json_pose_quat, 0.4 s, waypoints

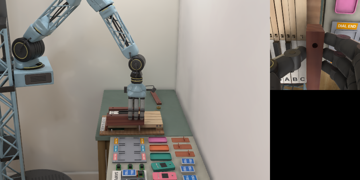R 559 -395 113, -4 -5 -100, -30 -95 5, 23, tips 0 -25 175, 30 21 178, 0 21 178, -30 22 178. Camera 5 -2009 833, 30 90 -32, 95 -32 0
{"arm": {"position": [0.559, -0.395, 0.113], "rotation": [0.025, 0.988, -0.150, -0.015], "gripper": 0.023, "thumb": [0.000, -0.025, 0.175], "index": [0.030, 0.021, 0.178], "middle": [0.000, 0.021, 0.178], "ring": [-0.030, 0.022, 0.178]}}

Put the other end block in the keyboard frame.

{"arm": {"position": [0.559, -0.394, 0.090], "rotation": [0.027, 0.987, -0.156, -0.015], "gripper": 0.008, "thumb": [0.000, 0.003, 0.162], "index": [0.030, 0.007, 0.172], "middle": [0.000, 0.007, 0.172], "ring": [-0.030, 0.006, 0.172]}}
